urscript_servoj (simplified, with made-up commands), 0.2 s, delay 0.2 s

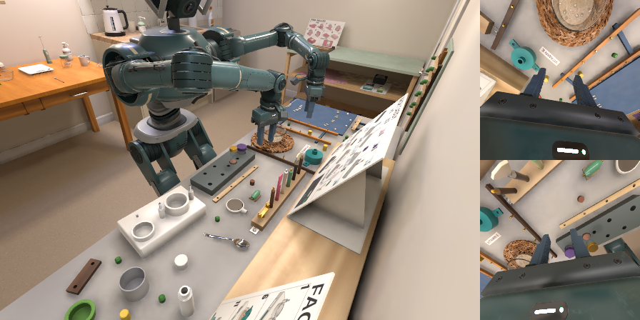R joints 106 8 -108 95 -74 74 -77, 402 32 150, -2 0 -100, -35 -94 1, 39. L joints 112 63 -115 105 -82 82 69, 442 323 164, 1 -1 -100, -50 86 -1, 54. Torso joints 362. Base. Camera 741 -650 605, -44 68 -59, 82 57 4
right: servoj([1.8476, 0.1351, -1.8763, 1.6588, -1.2953, 1.2962, -1.3420])
right: rq_move(164)
left: servoj([1.9550, 1.1049, -2.0061, 1.8361, -1.4308, 1.4308, 1.2119])
left: rq_move(130)
set_torso([0.362])
set_base([0.000, 0.000, 0.0000])

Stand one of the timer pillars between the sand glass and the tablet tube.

right: servoj([1.8383, -0.0049, -1.9023, 1.2959, -1.2049, 1.3446, -1.0232])
left: servoj([1.9527, 1.1044, -2.0071, 1.8373, -1.4324, 1.4280, 1.2135])
set_torso([0.363])
